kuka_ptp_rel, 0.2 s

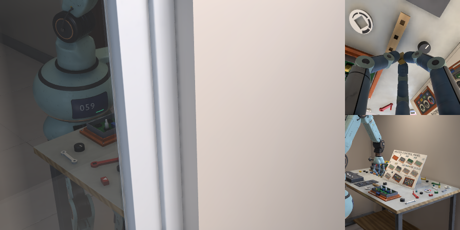R joints -32 19 116 -6 38 29, 342 227 106, -3 0 -100, 99 13 -3, 9, tips 0 -14 146, 9 5 146, -11 7 147. Torso joints 251. Base. Camera 1956 -633 905, -80 41 -44, 47 88 -4

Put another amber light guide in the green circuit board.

PTP_REL {A1 4.27, A2 -3.83, A3 6.04, A4 1.25, A5 -2.03, A6 6.10}
GRIP(0.0)
SET_index({index_x -0.6, index_y -1.0, index_z -0.7})
